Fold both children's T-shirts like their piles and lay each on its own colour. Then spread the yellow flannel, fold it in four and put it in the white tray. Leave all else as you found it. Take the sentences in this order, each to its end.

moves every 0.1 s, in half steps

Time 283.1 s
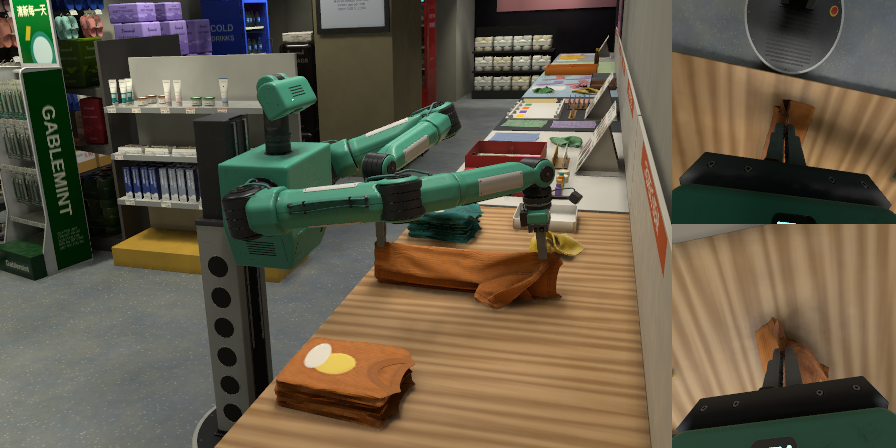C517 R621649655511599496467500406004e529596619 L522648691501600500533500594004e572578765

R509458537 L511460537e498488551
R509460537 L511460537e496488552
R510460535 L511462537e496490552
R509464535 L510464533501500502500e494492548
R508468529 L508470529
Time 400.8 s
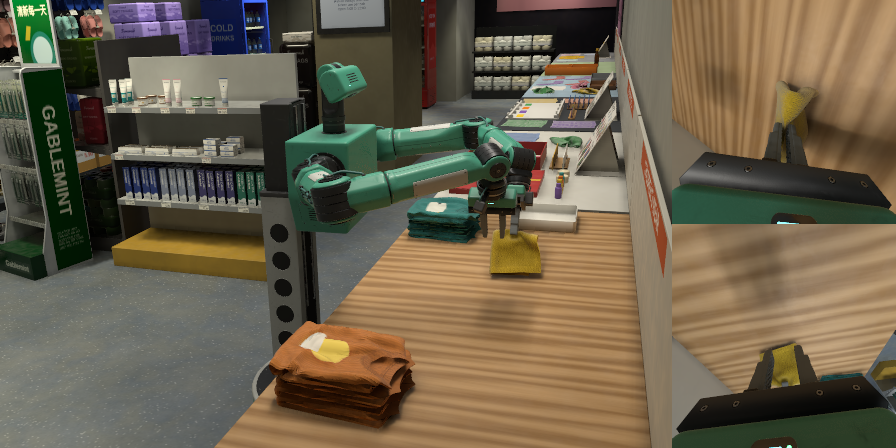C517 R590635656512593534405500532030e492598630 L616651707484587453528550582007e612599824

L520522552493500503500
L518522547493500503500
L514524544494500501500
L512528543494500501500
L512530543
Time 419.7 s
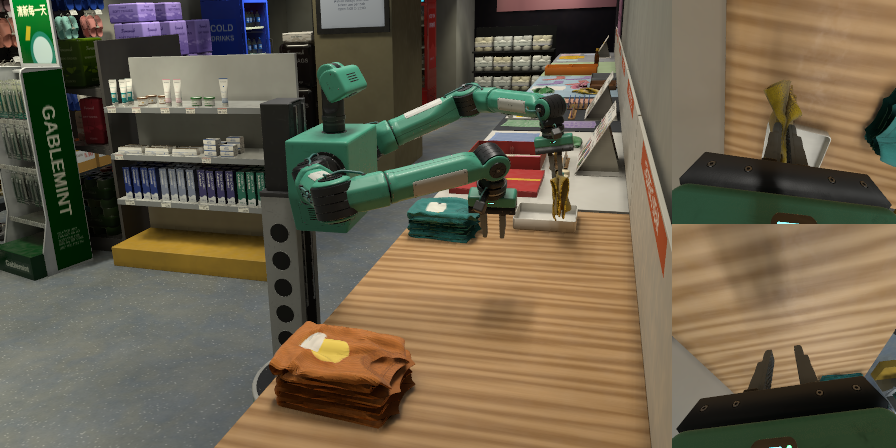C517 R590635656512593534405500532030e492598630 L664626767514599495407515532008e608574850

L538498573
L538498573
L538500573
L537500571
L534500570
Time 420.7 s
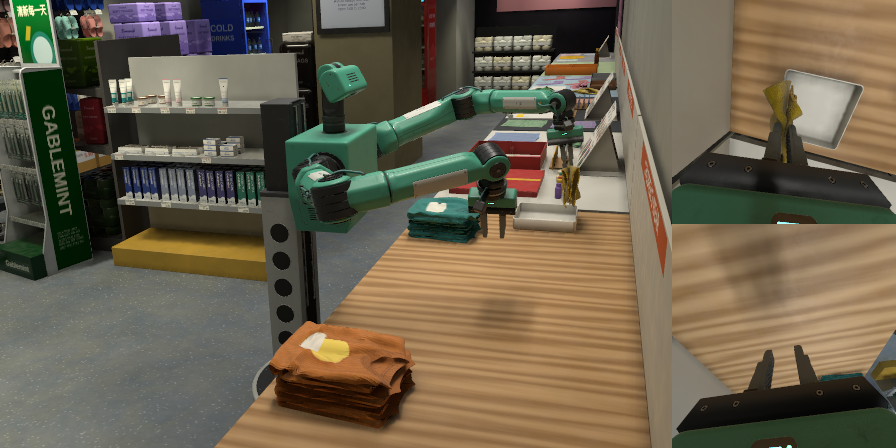C517 R590635657512593534405500532030e492598630 L683627802514599495406515532008e607579869

L512500528
L507498521
L503498512
hold
hold
hold
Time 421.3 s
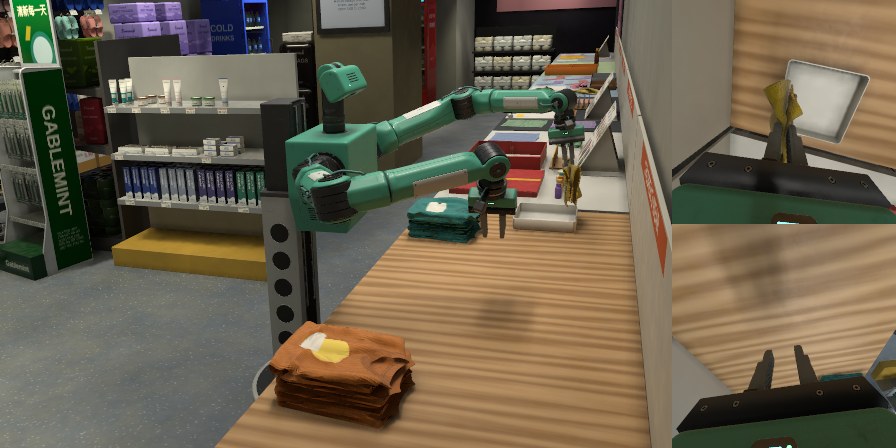C517 R590635657512593534405500532030e492598630 L685627806514599496407515532008e607580870

hold
L497498503
hold
L499502503
L498508501
L497516499
L497520499499502498500
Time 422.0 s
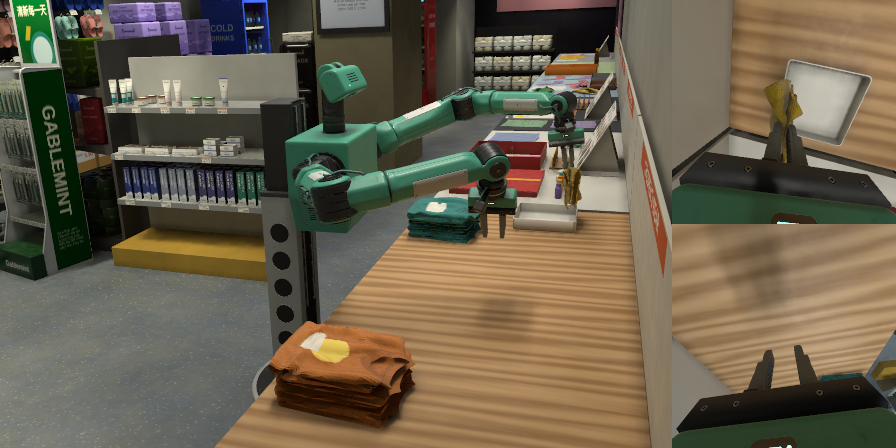C517 R590635657512593534405500532030e492598630 L685630806515599495407515532008e607580870

L498526501
L498530501499500498500
L497534499498500496500
L497534499498502496500
L496534502497502497500
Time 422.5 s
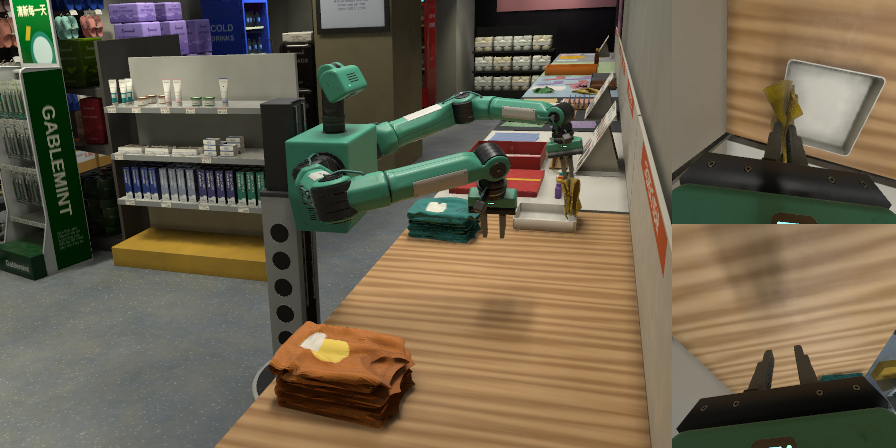C517 R590635657512593534405500532030e492598630 L685638805517598494407518533008e608584873

L496532502497502497500
L488530503498502494500
L481528506498500490500
L472524512495500489500
L465522515495500489500
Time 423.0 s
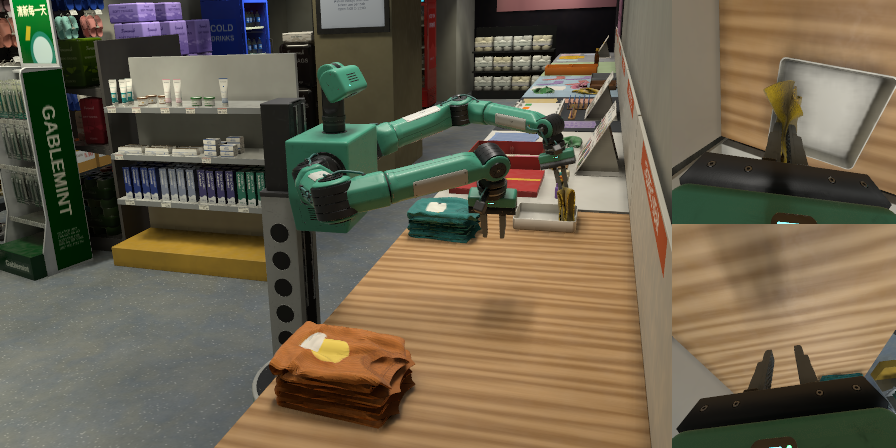C517 R590635656512593534405500532030e492598630 L682646806524597491409525533008e606587880

L464522513497500493500e485502537
L466522512498500494500
L468522511
L466522512499500498500
L466522512499500498500
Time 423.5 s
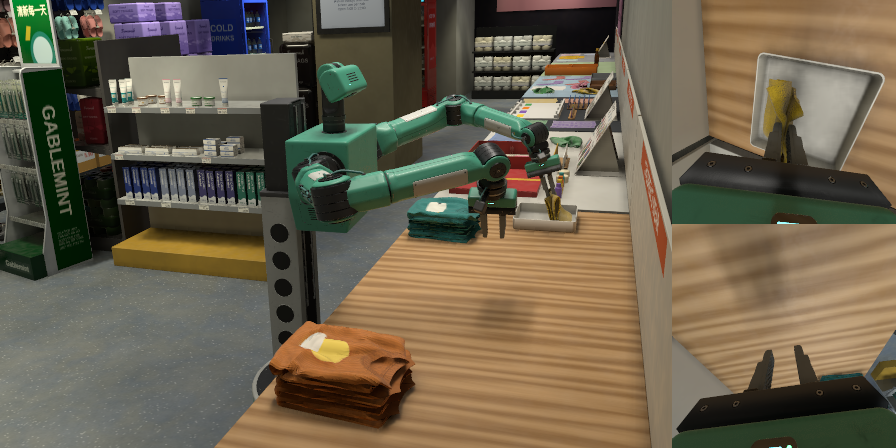C517 R590635657512593534405500532030e492598630 L672653810528595490410530533008e602588890

L466522512498500496500
L468522511
L470522511
L472524510499500498500
L472526510
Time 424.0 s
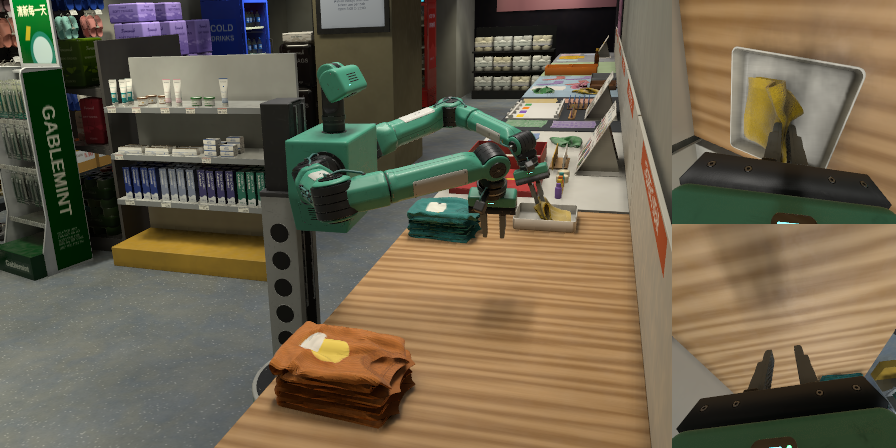C517 R590635657512593534405500532030e492598630 L664660812530595489411532532008e599591896

L474526511
L476528510
L480528509e498506505
L481524506
L484518504
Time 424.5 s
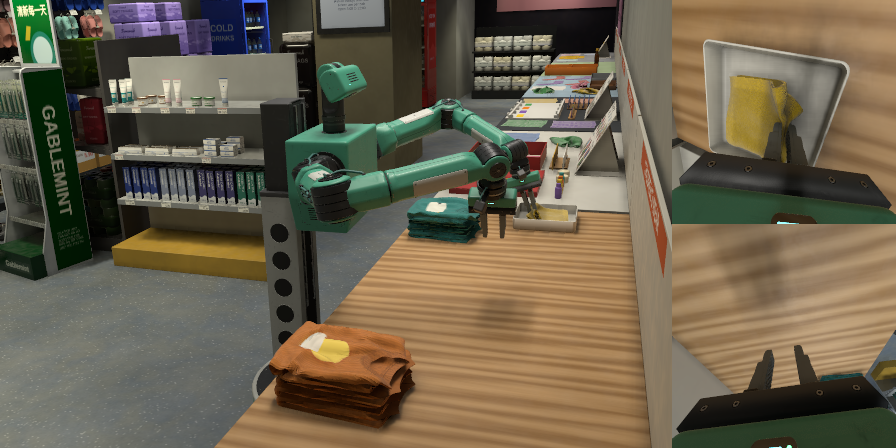C517 R590635657512593534405500532030e492598630 L658668814530595489411532532008e598593899

L487518505
L491512504
L493508503
hold
hold
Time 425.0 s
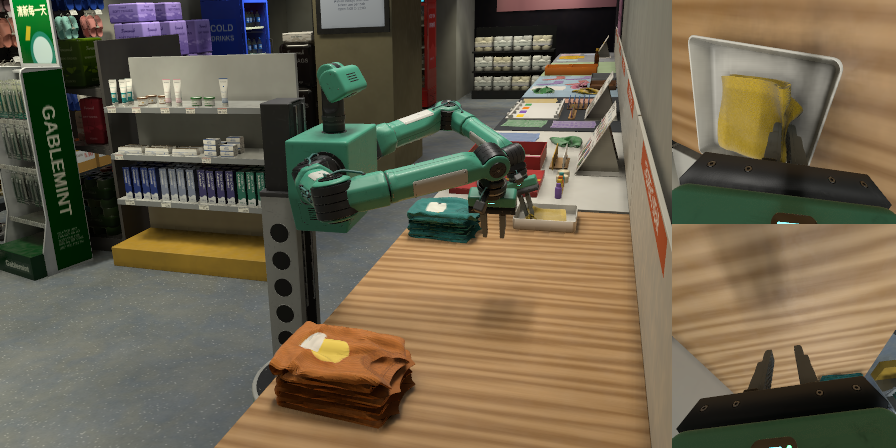C517 R590635657512593534405500532030e492598630 L657671815530595489411532532008e597594900

hold
hold
hold
L498498501500500500517
hold
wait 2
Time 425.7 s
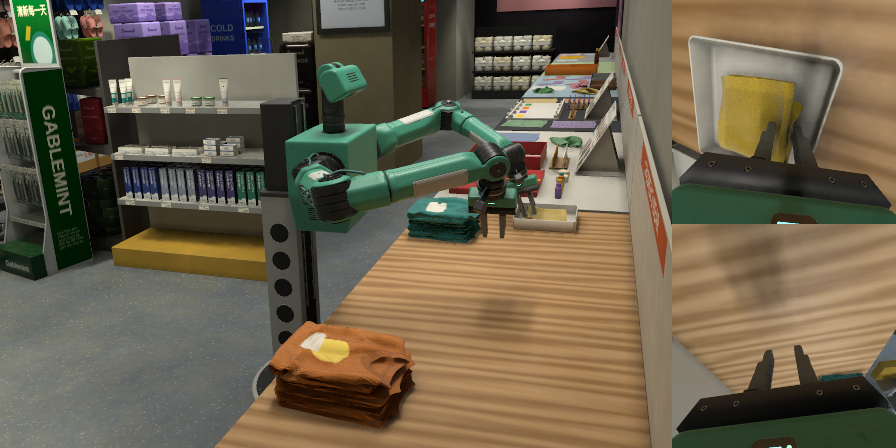C517 R590635657512593534405500532030e492598630 L657671815530595489411532532025e598594900

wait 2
L498494501
L494488502
L491476504
L489466505
L491456504502500504500
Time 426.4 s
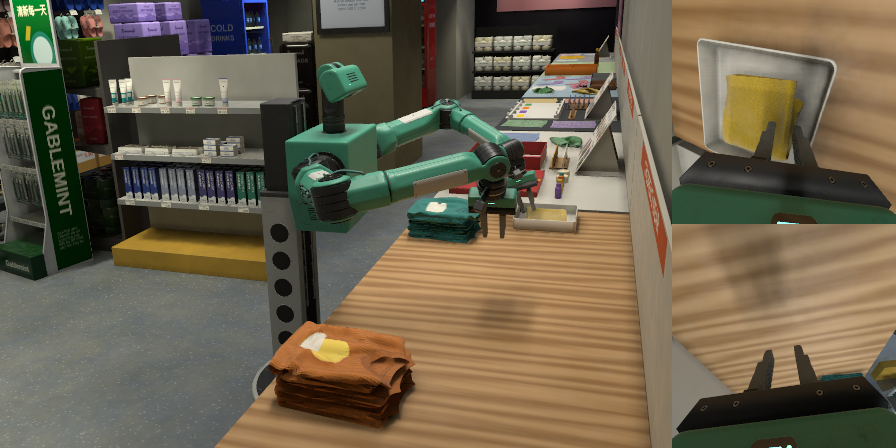C517 R590635657512593534405500532030e492598630 L655666815530595489411532532025e596593902

L496450502504500509500
L503446501505500513500e507474480
L507444501506500515500e508472477
L509446505502500514500e506480482
L511448506494502516500e502488490
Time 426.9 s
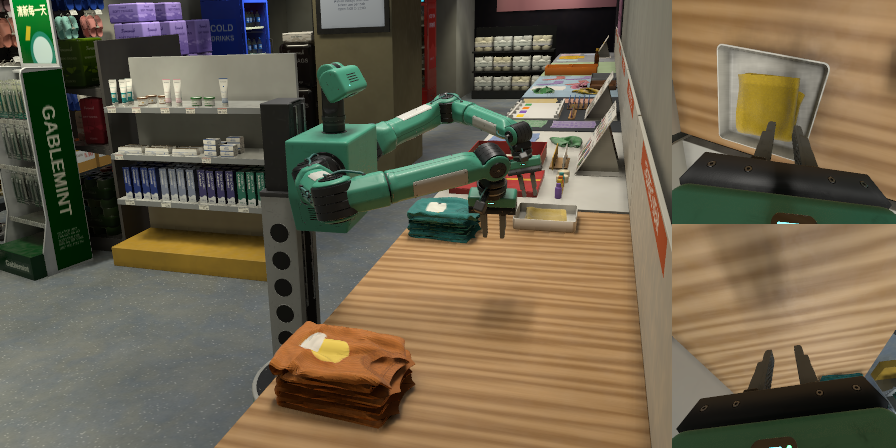C517 R590635656512593534405500532030e492598630 L656653816521598493408522533025e597587899

L515450509489502515500
L518450512488500514500
L521452515488500514500
L525454518488500514500
L527458517488500514500
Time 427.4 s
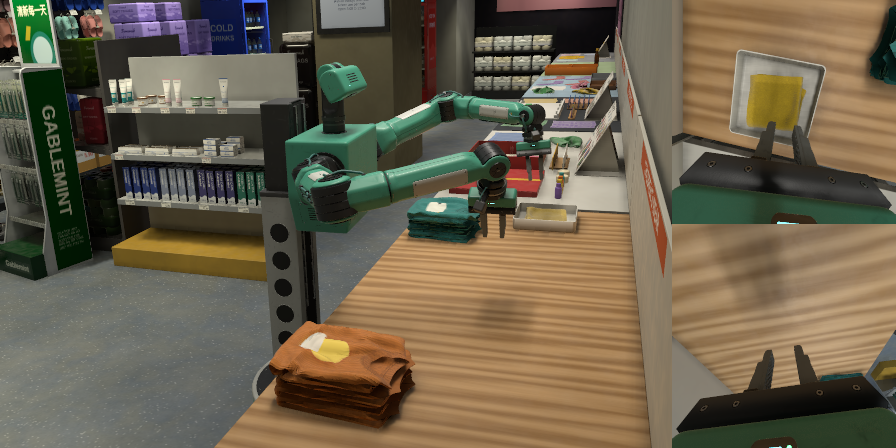C517 R590635657512593534405500532030e492598630 L662639819505598482406511532025e597586898

L527462517490500513500
L522470517491502510500
L516478513494502507500
L508486508497500503500
hold
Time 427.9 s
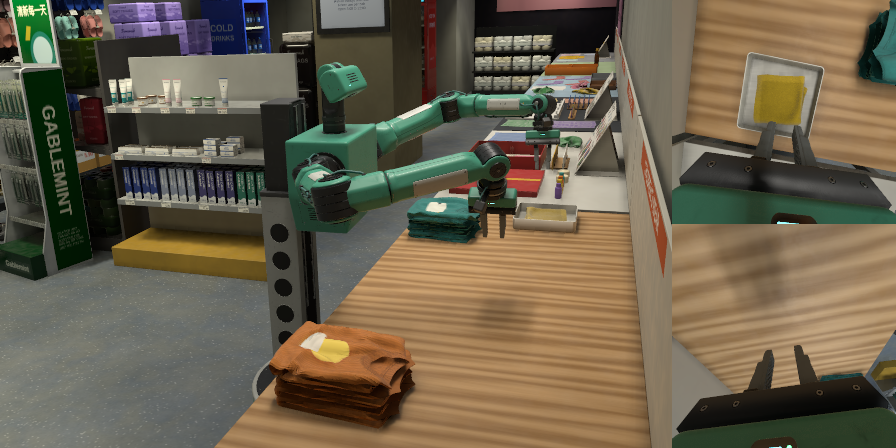C517 R590635657512593534405500532030e492598630 L668632822497597475406505533025e598586896

hold
hold
R492490501500500500540 L492492506500500500540
R488482503500500500540 L481482510499500503540
R482472503500500500540 L469472515499500503540
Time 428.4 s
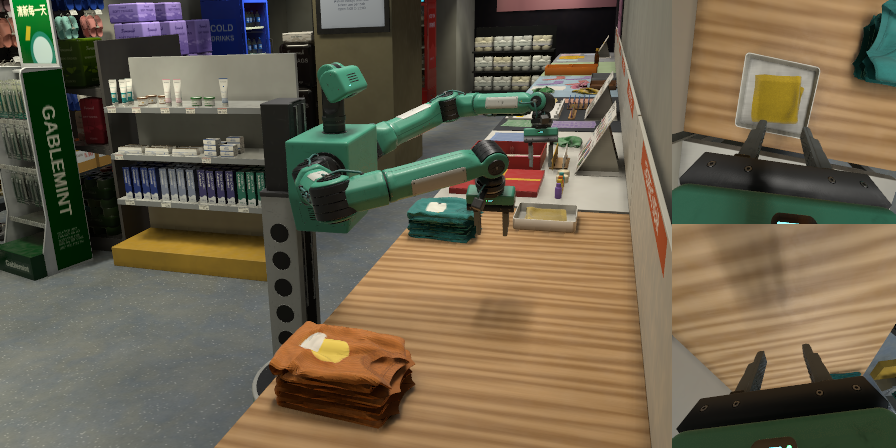C517 R589632657512593534405500532064e491598630 L665630824496597475406504533061e597586897

R476464504500500500540 L460466519499500503540
R474460505500500500539 L457462521497500503540e479488526
R474462505 L454460520497500503522
R476462504 L455460521498500505500
R475462502 L457462521
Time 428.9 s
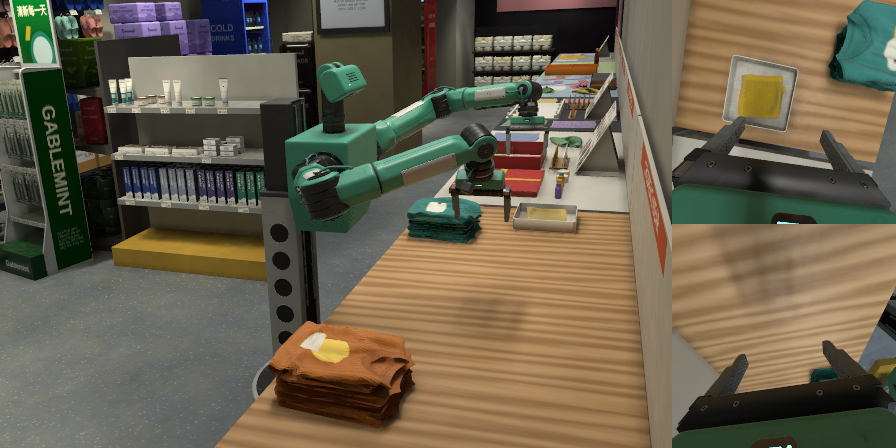C517 R583623657512593534405500532109e487596629 L655621829493596473405502532110e591584905

R474460505 L457460521500500504500
R474462505 L456464519498500505500
R479470502 L465470515
R487480501 L477480512
R494490501 L487488505
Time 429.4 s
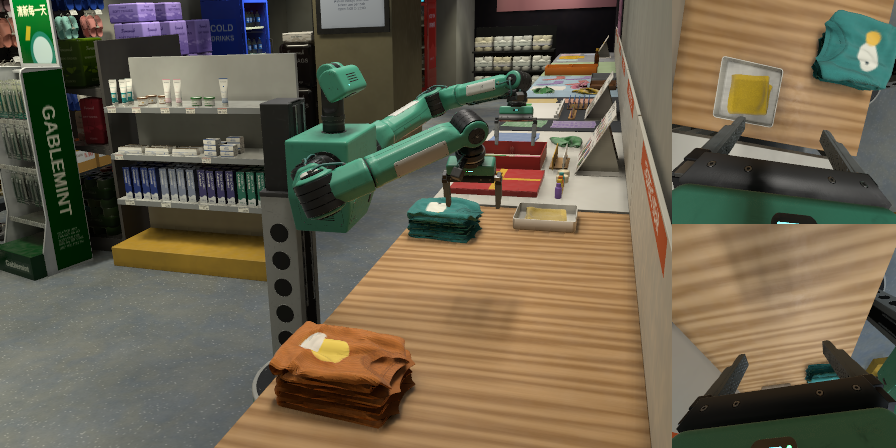C517 R577615658512593534405500532109e484595629 L645612833491596472405500532110e586583911

R496496502
hold
hold
R498498501
hold
hold
R497500499
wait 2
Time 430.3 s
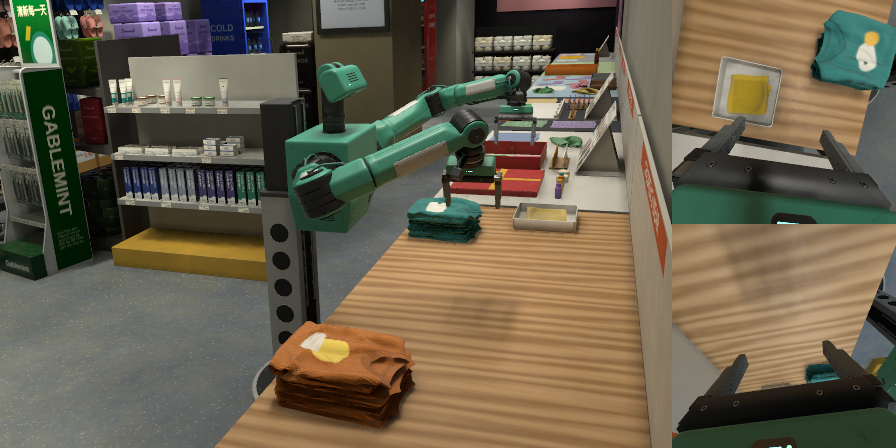C517 R577615658511593534405500532109e484595629 L645612833491596472405500532110e586583911

hold
hold
hold
hold
hold
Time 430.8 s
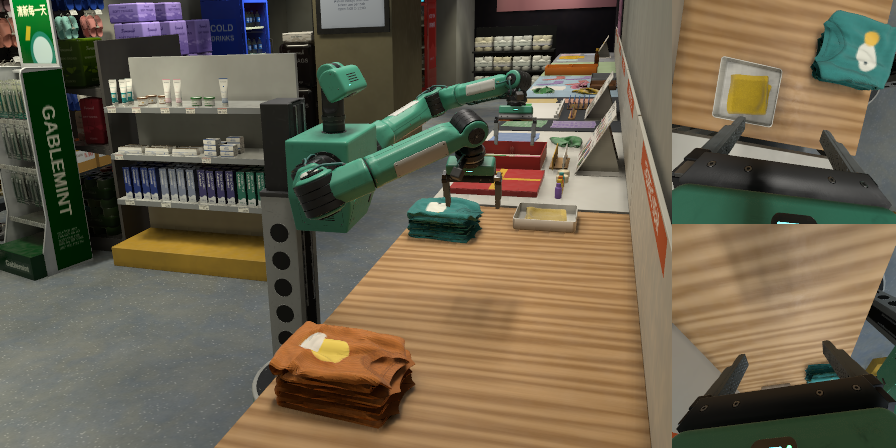C517 R577615658511593534405500532109e484595629 L645612833491596472405500532110e586583911

hold
hold
hold
hold
hold
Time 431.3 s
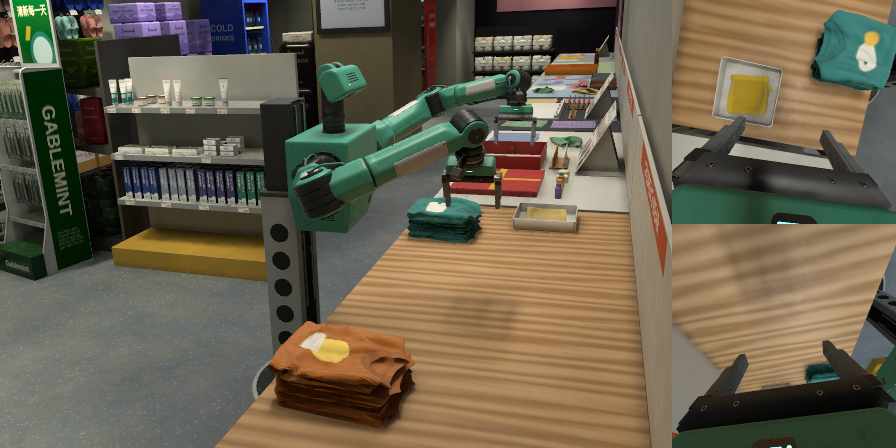C517 R577615658511593534405500532109e484595629 L645612833491596472405500532110e586583911

done
